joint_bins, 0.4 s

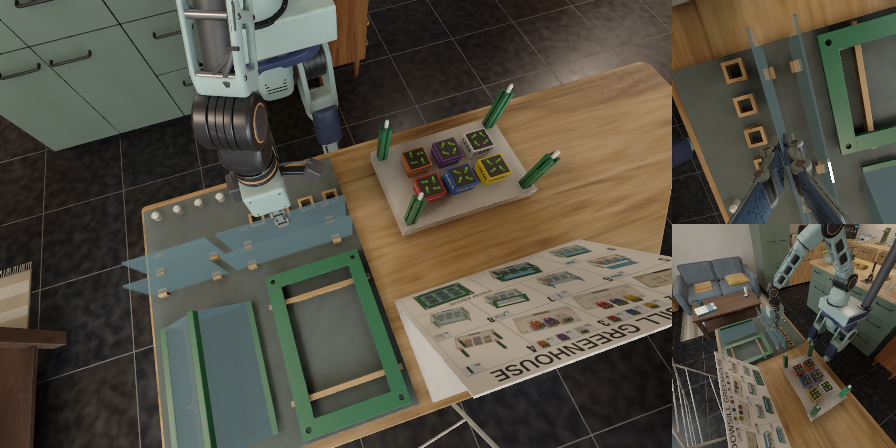R joints -6 34 -19 112 18 36 -114, 475 -73 106, 0 0 -100, 100 0 0, 2. Torso joints 415. Base. Camera 749 -22 673, -37 7 -93, 30 95 -4

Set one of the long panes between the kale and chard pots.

109 102 120 126 113 154 153 1 128 128 128 128
